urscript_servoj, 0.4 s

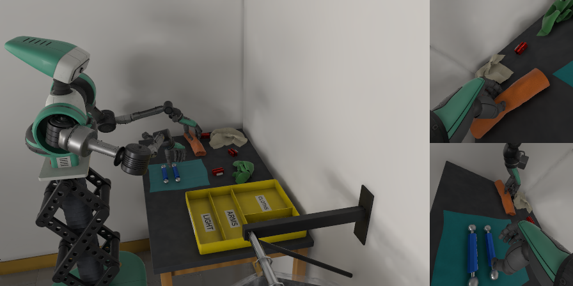R joints 75 29 -96 101 56 -45 28, 434 62 81, -1 0 -100, 57 82 0, 45, tips 15 17 124, 21 77 125, 4 77 125, -12 77 121, -27 80 109. L joints 19 31 -6 88 28 -64 7, 560 347 51, 3 0 -100, -100 -3 -3, 20, tips 16 -49 122, 21 -84 125, 4 -83 125, -13 -80 121, -27 -82 109. Torso joints 345. Base. Camera 329 -1633 1069, 16 87 -47, 98 -19 -3
servoj([1.3033, 0.5024, -1.6682, 1.7696, 0.9708, -0.7927, 0.4903]) # right
rq_move(136) # right
set_thumb([0.015, 0.017, 0.124]) # right
set_index([0.021, 0.077, 0.125]) # right
set_middle([0.004, 0.077, 0.125]) # right
set_ring([-0.012, 0.077, 0.121]) # right
set_little([-0.027, 0.080, 0.109]) # right
servoj([0.3366, 0.5397, -0.1084, 1.5441, 0.4803, -1.1159, 0.1242]) # left
rq_move(203) # left
set_thumb([0.016, -0.049, 0.122]) # left
set_index([0.021, -0.084, 0.125]) # left
set_middle([0.004, -0.083, 0.125]) # left
set_ring([-0.013, -0.080, 0.121]) # left
set_little([-0.027, -0.082, 0.109]) # left
set_torso([0.345])
set_base([0.000, 0.000, 0.0000])

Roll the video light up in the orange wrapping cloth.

servoj([1.3033, 0.5007, -1.6682, 1.7653, 0.9747, -0.7912, 0.4868]) # right
servoj([0.6268, 0.4974, -0.2184, 1.2380, 0.5374, -1.3387, 0.0274]) # left
rq_move(246) # left
set_thumb([0.017, -0.057, 0.119]) # left
set_index([0.021, -0.077, 0.125]) # left
set_middle([0.004, -0.081, 0.125]) # left
set_little([-0.027, -0.081, 0.109]) # left
set_base([0.000, 0.000, -0.0001])
